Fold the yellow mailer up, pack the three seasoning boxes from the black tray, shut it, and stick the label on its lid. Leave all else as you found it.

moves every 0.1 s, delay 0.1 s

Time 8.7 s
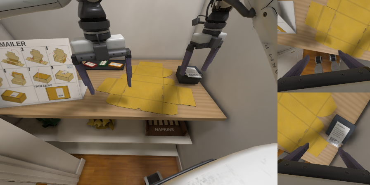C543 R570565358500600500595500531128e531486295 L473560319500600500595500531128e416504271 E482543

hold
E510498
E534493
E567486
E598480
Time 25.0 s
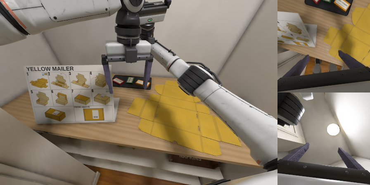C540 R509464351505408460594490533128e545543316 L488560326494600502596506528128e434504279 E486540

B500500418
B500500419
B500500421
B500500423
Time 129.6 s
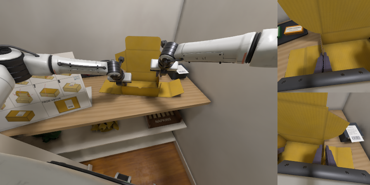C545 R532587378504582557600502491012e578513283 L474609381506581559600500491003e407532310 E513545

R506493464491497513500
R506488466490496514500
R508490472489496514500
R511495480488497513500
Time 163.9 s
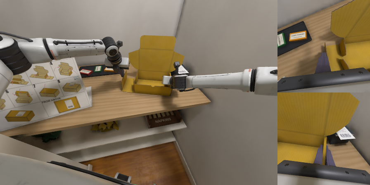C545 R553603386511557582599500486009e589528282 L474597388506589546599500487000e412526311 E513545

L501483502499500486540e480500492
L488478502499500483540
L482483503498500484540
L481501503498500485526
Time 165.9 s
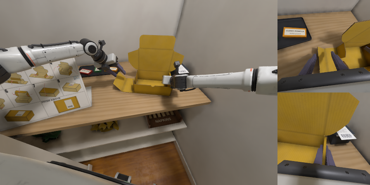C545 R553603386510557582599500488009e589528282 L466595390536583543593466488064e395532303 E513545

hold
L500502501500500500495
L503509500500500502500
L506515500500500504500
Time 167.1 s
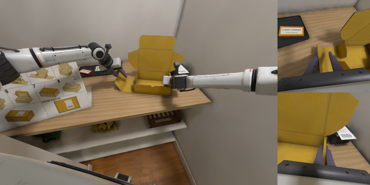C545 R553603386510557582599500488009e589528282 L470600389530585544595473488040e399532305 E513545

L500500500500500500495
hold
L501501501500500500495
hold
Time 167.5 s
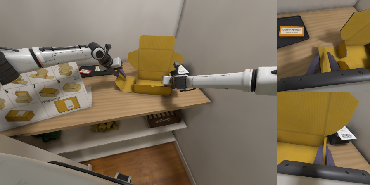C545 R553603386510557582599500488009e589528282 L470600389530585544595473488030e399532305 E513545

L500500500500500500495
L500500500
L500500500500500500495
hold
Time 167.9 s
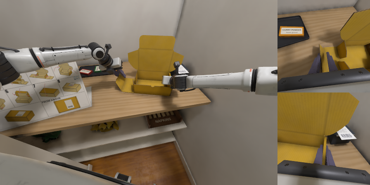C545 R553603386510557582599500488009e589528282 L470599389530585544595473488020e399532305 E513545

L500501501500500500495
hold
L501500500500500500496
L501500500
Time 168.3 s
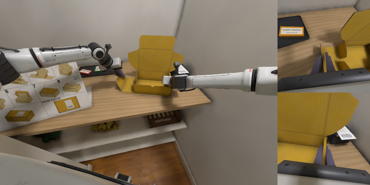C545 R553603386510557582599500488009e589528282 L470600389530585544595473488011e399532305 E513545

L500500500500500500497
hold
L500501500500500500497
L500501501500500500494
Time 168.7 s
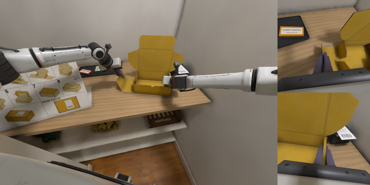C545 R553603386510557582599500488009e589528282 L470599389530585544595473488003e399532305 E513545

hold
L501500500
hold
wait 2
L506492500500501506500
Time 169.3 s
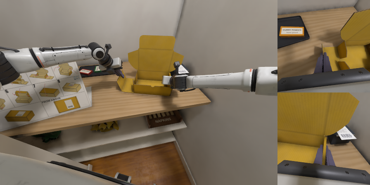C545 R553603386510557582599500488009e589528282 L470600389529585544596473488002e399532305 E513545

L510482499501501513500
L513479498501501514500
L512482498501501512500
L508490499500501506500
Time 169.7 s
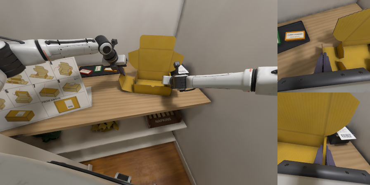C545 R553603386510557582599500488009e589528282 L473593389513588546599492488002e409525310 E513545

L505496499
L502499499499500499500
hold
hold
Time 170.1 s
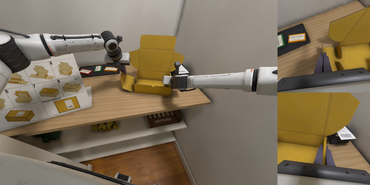C545 R553603386510557582599501488009e589528282 L474591389510588546599496488002e410524310 E513545

L507493499500501502500
L512487499500501504500
L515484498500501503500
L513486498
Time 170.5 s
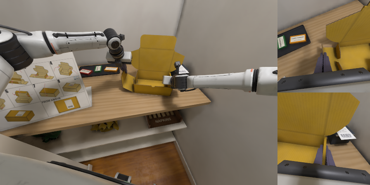C545 R553603386510557582599500488009e589528282 L477587389505588547599500488002e415522311 E513545

L508492499
hold
hold
hold
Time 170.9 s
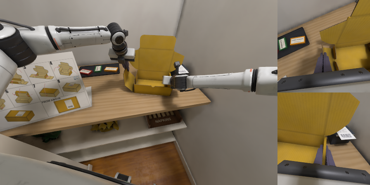C545 R553603386510557582599500488009e589528282 L480584388505588547599500488002e416521311 E513545

L505497499e503495500
L509494498499500499540
L506495499499500498540
L499500500499500495540
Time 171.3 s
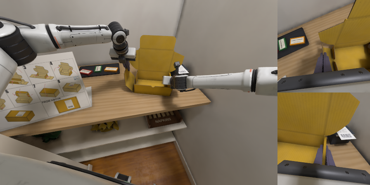C545 R553603386510557582599500488009e589528282 L482583388506588547599500488002e417520311 E513545

L496506502498501489540
L496510504497501484540
L498514505497500482540
L500516505498500482540
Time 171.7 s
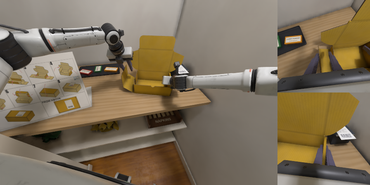C545 R553603386510557582599500487009e589528282 L481585389522587544597481488044e408526309 E513545

L505517503498500482540
L509516502498500482540
L508515503498500483500
R499502500499500500500 L506512504498500485500
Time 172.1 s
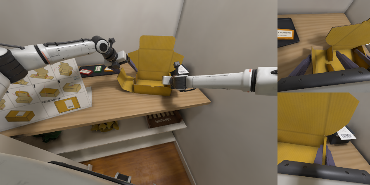C545 R553603386510557582599500488009e589528282 L483593390545579542589455489117e401536307 E513545

L510506502499500491500e499507500
L517499500
L521490500
L522484500
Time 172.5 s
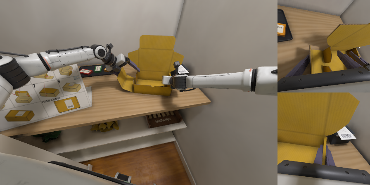C545 R553603386511557582599500487009e589528282 L488593391553574541583446489117e403537308 E513545

L522484500
L522486499
L521490499
L519493500
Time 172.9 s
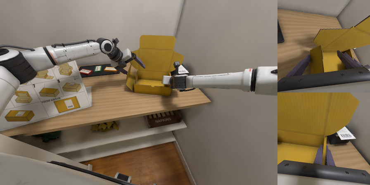C545 R553603386511557582599500487009e589528282 L497587391553574541584446490117e409534311 E513545

L517497501
L514499501
L508500501500500499500
hold
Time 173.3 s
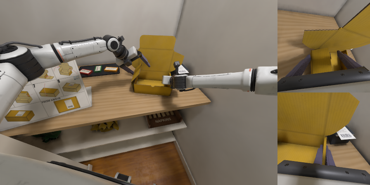C545 R553603386511557582599500487009e588528282 L504585391553575541584446490117e413533312 E513545

L501501501
hold
hold
hold
L498497501501498492500
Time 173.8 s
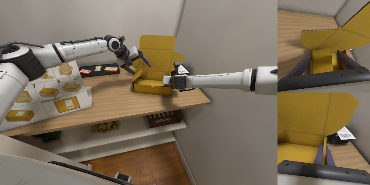C545 R553603386511557582599500487009e589528282 L504585391553574541583446490117e413533312 E513545

L496494502503496484500e475511491
L494493503504495482500e473513488
L495493502503496482500e476515488
L495493502503496482500
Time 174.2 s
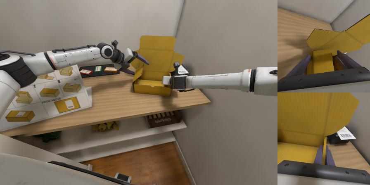C545 R553604386511557582599500487009e588528282 L502583391567557548568427492117e403539308 E513545

L494494502503496482500
L495496501501497485500
L496497501500499490460
L498499501499500495460
